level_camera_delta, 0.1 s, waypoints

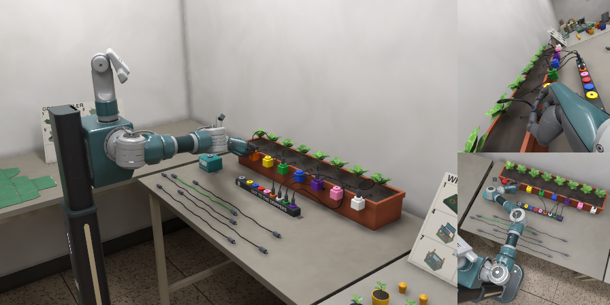R 96 705 1925, 77 41 50, 56 -3 -83, 0, tips 18 36 105, 19 58 107, 6 45 63, -10 43 56, -22 42 51. Base. Camera 836, -1 35 94, 100 4 0

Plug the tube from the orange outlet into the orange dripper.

R493521504499500501501t503522485i505478485m500500500r500500500l500500500 B500500500
